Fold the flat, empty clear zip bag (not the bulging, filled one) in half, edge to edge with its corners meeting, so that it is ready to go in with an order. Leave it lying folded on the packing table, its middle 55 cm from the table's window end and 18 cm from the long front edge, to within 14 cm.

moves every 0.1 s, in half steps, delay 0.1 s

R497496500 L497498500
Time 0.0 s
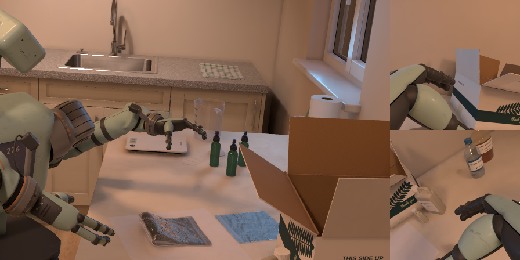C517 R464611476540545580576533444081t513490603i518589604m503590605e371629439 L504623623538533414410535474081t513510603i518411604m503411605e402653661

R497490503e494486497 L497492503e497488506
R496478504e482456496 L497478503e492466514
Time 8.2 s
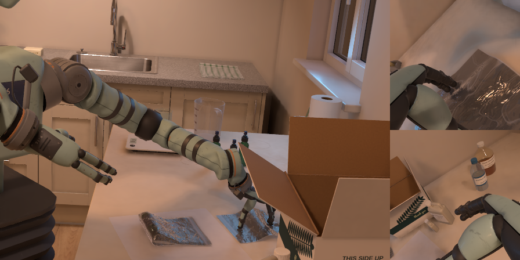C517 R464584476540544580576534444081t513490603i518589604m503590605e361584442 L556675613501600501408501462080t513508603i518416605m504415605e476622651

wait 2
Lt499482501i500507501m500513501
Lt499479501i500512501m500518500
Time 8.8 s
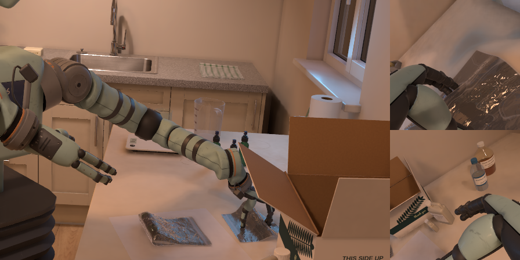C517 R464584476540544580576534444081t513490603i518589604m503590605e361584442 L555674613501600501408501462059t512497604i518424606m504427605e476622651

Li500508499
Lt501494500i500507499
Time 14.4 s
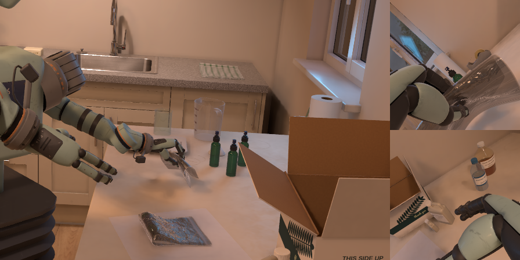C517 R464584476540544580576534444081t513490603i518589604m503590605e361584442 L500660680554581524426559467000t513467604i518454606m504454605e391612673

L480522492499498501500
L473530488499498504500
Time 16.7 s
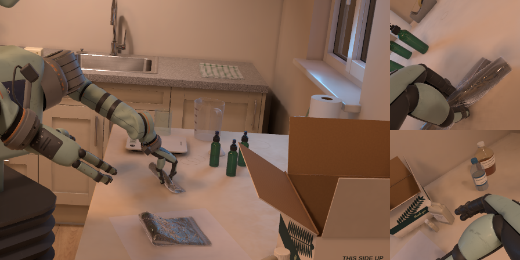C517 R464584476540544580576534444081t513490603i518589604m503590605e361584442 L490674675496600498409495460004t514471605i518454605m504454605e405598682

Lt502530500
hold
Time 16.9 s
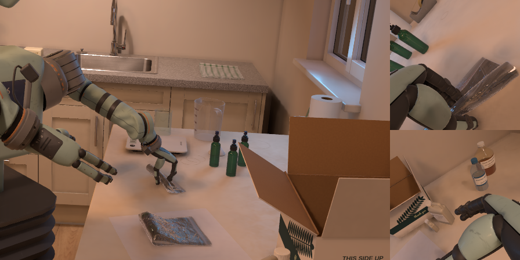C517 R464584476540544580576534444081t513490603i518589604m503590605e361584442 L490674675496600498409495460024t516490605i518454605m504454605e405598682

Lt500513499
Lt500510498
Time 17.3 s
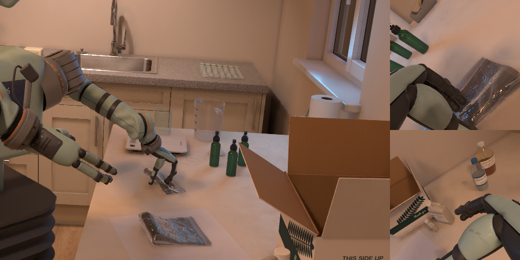C517 R464584476540544580576534444081t513490603i518589604m503590605e361584442 L490674675496600498409495460042t516509604i518454605m504454605e405598682

hold
L499490501e493508496
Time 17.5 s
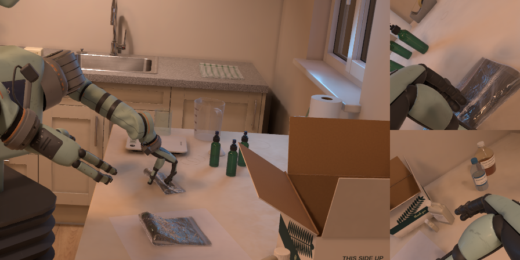C517 R464584476540544580576534444081t513490603i518589604m503590605e361584442 L490674675496600498409495460045t516511603i518454605m504454605e405598682

L497478506e484510493
L495466509501500499500e473510491
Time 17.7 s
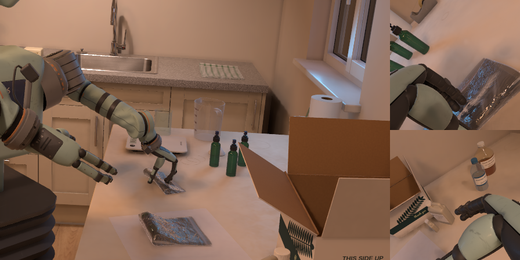C517 R464584476540544580576534444081t513490603i518589604m503590605e361584442 L490673675496600498409495460045t516511603i518453605m504454605e404599682

L495460511504500493500e466514487
L493464516507500484500e457530475
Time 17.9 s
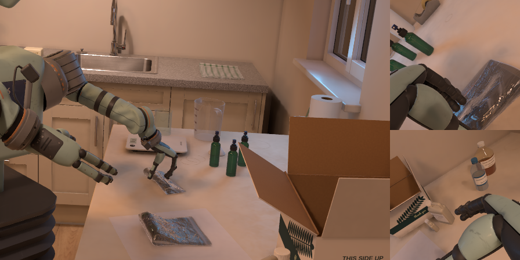C517 R464584476539544580576534444081t513490603i518589604m503590605e361584442 L490669676497600499409497460045t516511603i518453605m504454605e402600681

L490472519509500479500e448538467
L490480519512500473500e450538463
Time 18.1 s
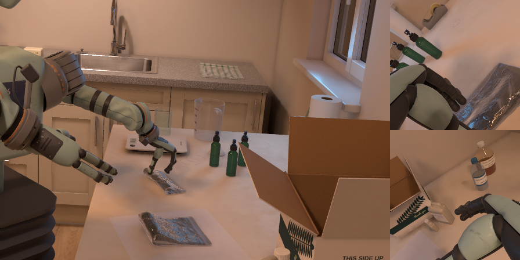C517 R464584476539544580576534444081t513490603i518589604m503590605e361585442 L489665678504600502409504460045t516511603i518453605m504454605e397603679

L492486520514500469500
L493486519514500469500
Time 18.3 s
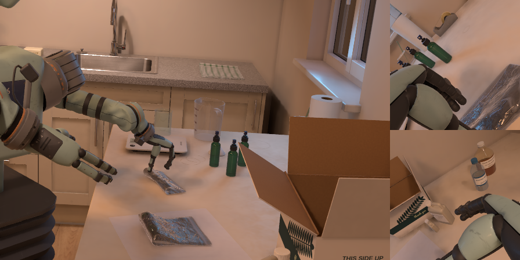C517 R464584476540544580576534444081t513490603i518589604m503590605e361584442 L489664680514599507410516460045t516511603i518453605m504454605e391607675

L490486519514500469500
L490488519512500470500
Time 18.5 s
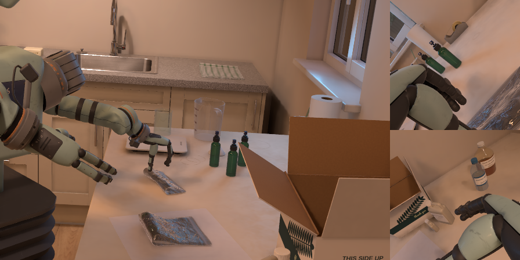C517 R464584476540544580576534444081t513490603i518589604m503590605e361584442 L489662683526596512412529461045t516511603i518453605m504454605e386611670

L493492519512500473500
L495504514511500477500
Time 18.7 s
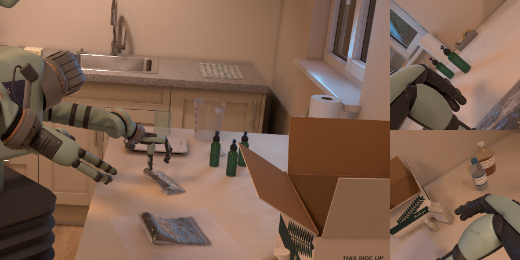C517 R464584476540544580576534444081t513490603i518589604m503590605e361584442 L488661685536592516416540463045t516511603i518453605m504454605e381616664

L496518510508498483500
L497528506
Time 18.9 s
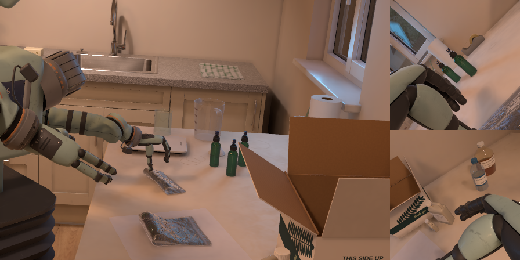C517 R464584476540544580576534444081t513490603i518589604m503590605e361584442 L488662687544588520420548465045t516511603i518453605m504454605e379620659

L499532501500500497500
L500524500
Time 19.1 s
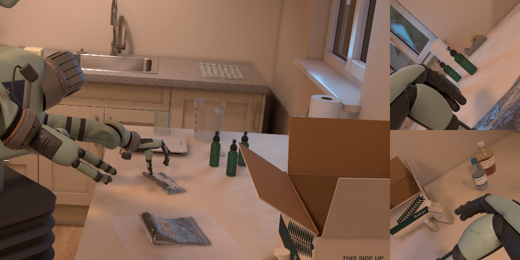C517 R464584476540544580576534444081t513490603i518589604m503590605e361584442 L488666687545587521421550465045t516511603i518453605m504454605e379624655

L500514500
hold
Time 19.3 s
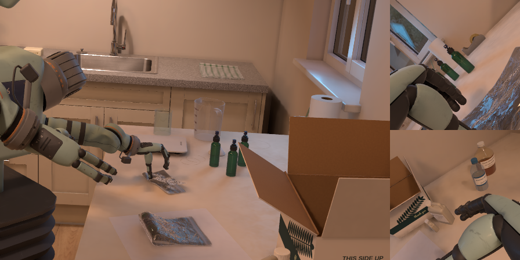C517 R464584476540544580576534444081t513490603i518589604m503590605e361584442 L488668687546587520421550465045t516511603i518453605m504454605e380626654

hold
L501494499
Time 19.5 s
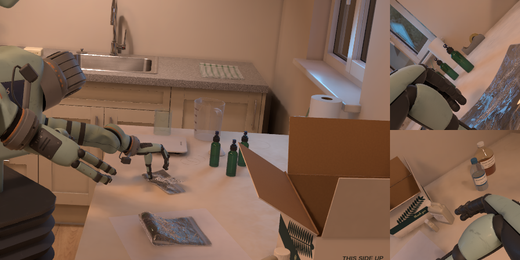C517 R464584476540544580576534444081t513490603i518589604m503590605e361584442 L488668687546587520421550465044t516510603i518453605m504454605e380626654

L503484494
L508472486
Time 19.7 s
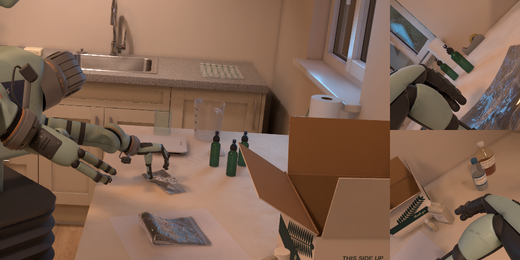C517 R464584476540544580576534444081t513490603i518589604m503590605e361584442 L488668686546587520421550465045t516511603i518453605m504454605e380626654

L514464474
L520466459
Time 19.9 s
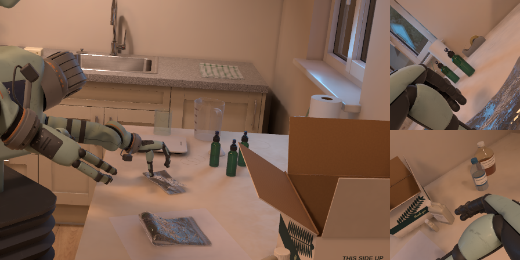C517 R464584476540544580576534444081t513490603i518589604m503590605e361584442 L489664684546587520421550465045t516511603i518453605m504454605e379626654

L527474443
L533486434
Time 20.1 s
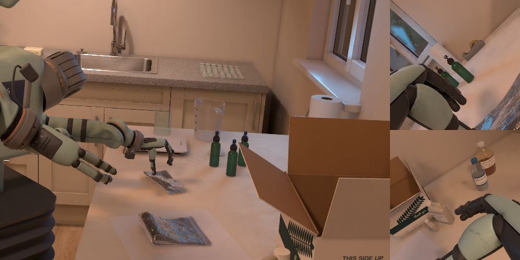C517 R464584476540544580576534444081t513490603i518589604m503590605e361584442 L492661679546587520421550465045t516511603i518453605m504454605e380627654

L533498434
L527512449
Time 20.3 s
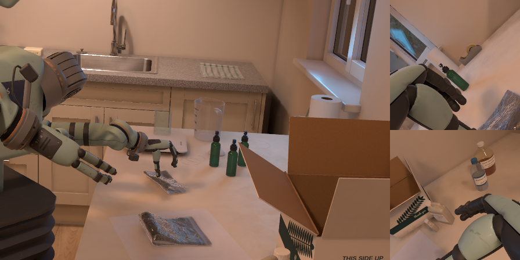C517 R464584476540544580576534444081t513490603i518589604m503590605e361584442 L495660672546587520421550465045t516511603i518453605m504454605e383632651

L518524467
L507530484
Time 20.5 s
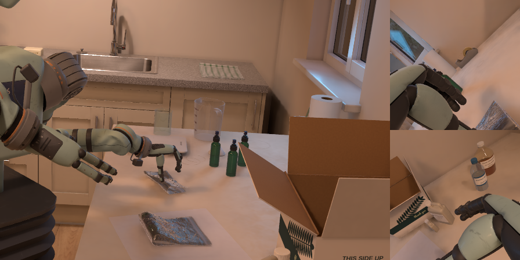C517 R464584476540544580576534444081t513490603i518589604m503590605e361584442 L498662667546587520421550465045t516511603i518453605m504454605e386637647

L499528496
L497520500
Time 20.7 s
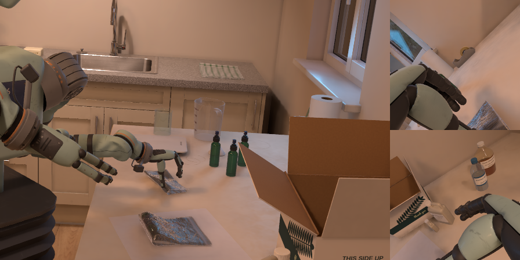C517 R464584476540544580576534444081t513490603i518589604m503590605e361584442 L499666665546587520421550465045t516511603i518453605m504454605e387639644

L499512501
hold
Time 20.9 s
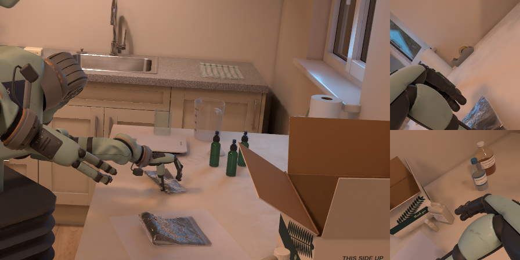C517 R464584476540544580576534444081t513490603i518589604m503590605e361584442 L499668665546587520421550465045t516511603i518453605m504454605e387640643

hold
Lt499500500
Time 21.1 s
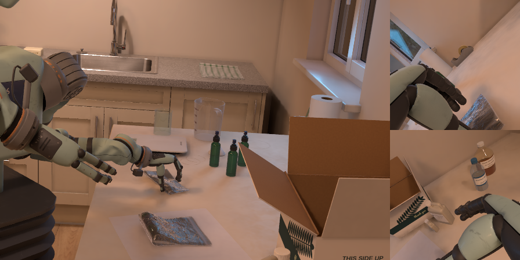C517 R464584476540544580576534444081t513490603i518589604m503590605e361584442 L499668665546587520421550465045t516511603i518453605m504454605e387640643

hold
hold
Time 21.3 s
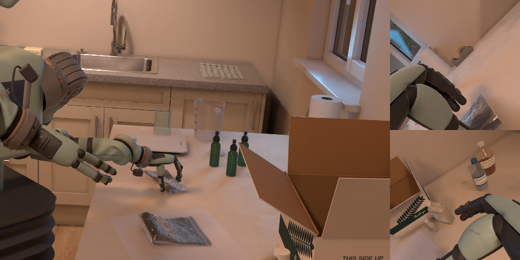C517 R464584476540544580576534444081t513490603i518589604m503590605e361584442 L499668665546587520421550465045t516511603i518453605m504454605e387640643

Lt500499500
Lt500498500
L500498503t498487503i500489501m499487501
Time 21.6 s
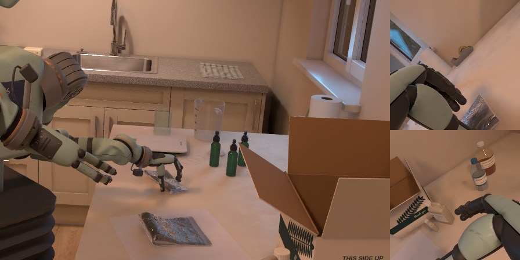C517 R464584476540544580576534444081t513490603i518589604m503590605e361584442 L499668665546587520421550465045t516511603i518453605m504454605e387640643

L501490501t496479500i500476500m500477500
L501478499t496489500i500472500m500473500
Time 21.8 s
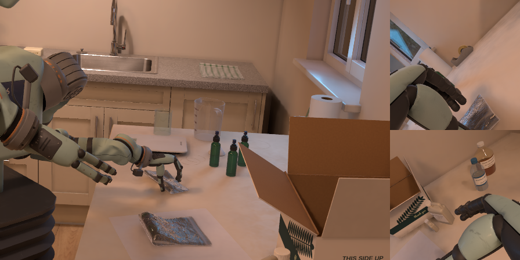C517 R464584476540544580576534444081t513490603i518589604m503590605e361584442 L499668665546587520421550465044t516508604i518452606m504452605e387640643

L500464494t498500499i500475499m500480500e499490516
L500450489501500499500t500507500m500485499
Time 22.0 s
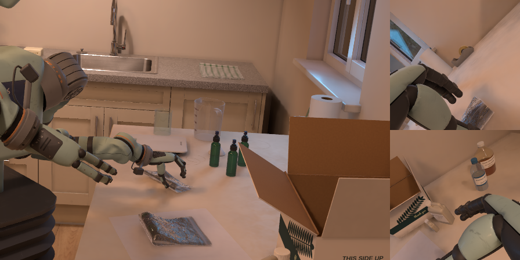C517 R464584476540544580576534444081t513490603i518589604m503590605e361584442 L499667665546587520421550465047t513494605i518434606m503435606e387640644

L502444472t501506500
L505442457501500499500
